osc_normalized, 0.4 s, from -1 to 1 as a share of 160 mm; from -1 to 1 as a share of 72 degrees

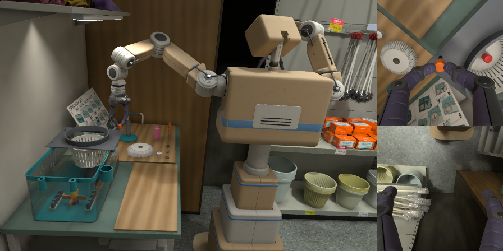R 390 -119 474, 0 0 -100, 0 100 0, 126, tips 0 -74 146, 0 74 147. L 37 665 243, -1 -1 -100, -70 71 0, 11, tips 0 14 146, 0 -14 147. Base. Camera -1134 435 711, 93 -7 -37, -5 -100 7

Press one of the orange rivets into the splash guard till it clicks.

[0.000, 0.001, 0.000, 0.000, 0.000, 0.000, -1.00, 0.000, 0.000, 0.000, 0.000, 0.000, 0.000, 0.016, 0.017, -0.026, -0.063, 0.073, 0.000, 1.00, 0.000, 0.000, 0.000, 0.000, 0.000, 0.000, 0.000, 0.000, 0.000]
